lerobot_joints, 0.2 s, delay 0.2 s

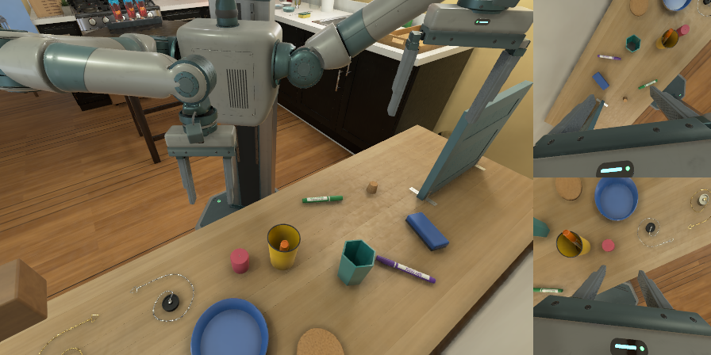R joints 106 8 -91 106 -83 86 -93, 507 85 191, 14 3 -99, 20 -98 0, 75. L joints 11 126 6 109 129 -94 19, 381 505 385, 0 0 -100, 0 -100 0, 128. Torso joints 611. Camera 879 293 622, -72 -15 -67, -21 98 0
{"right_j1.pos": 105.9, "right_j2.pos": 7.5, "right_j3.pos": -91.5, "right_j4.pos": 106.5, "right_j5.pos": -83.4, "right_j6.pos": 85.6, "right_j7.pos": -92.9, "right_grip.pos": 58, "left_j1.pos": 11.3, "left_j2.pos": 125.7, "left_j3.pos": 5.9, "left_j4.pos": 108.8, "left_j5.pos": 129.2, "left_j6.pos": -94.3, "left_j7.pos": 18.7, "left_grip.pos": 100, "t1.pos": 610.5}

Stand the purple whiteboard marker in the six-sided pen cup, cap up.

{"right_j1.pos": 108.6, "right_j2.pos": 23.6, "right_j3.pos": -89.0, "right_j4.pos": 116.6, "right_j5.pos": -79.2, "right_j6.pos": 88.9, "right_j7.pos": -98.6, "right_grip.pos": 58, "left_j1.pos": 11.2, "left_j2.pos": 125.6, "left_j3.pos": 5.9, "left_j4.pos": 108.9, "left_j5.pos": 129.1, "left_j6.pos": -94.3, "left_j7.pos": 18.7, "left_grip.pos": 100, "t1.pos": 610.8}
